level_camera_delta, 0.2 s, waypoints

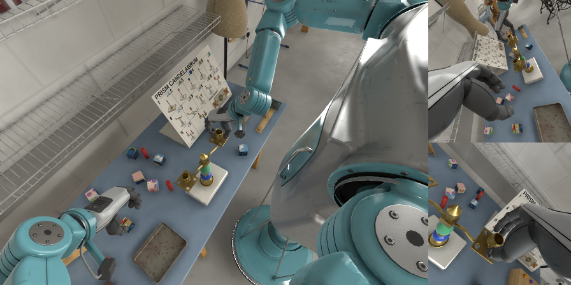R -1 622 461, 0 100 0, -87 0 50, 35, tips 15 22 125, 24 72 125, 6 72 126. L -214 512 140, 0 100 0, -21 0 -98, 40, tips 15 -19 124, 24 -74 126, 6 -74 125. Base. Camera 875, -2 83 56, 100 3 0

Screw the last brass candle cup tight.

R500500501500450500501t500500500i500500500m500500500 L500500500500500500501t500500500i500500500m499501500 B500500500
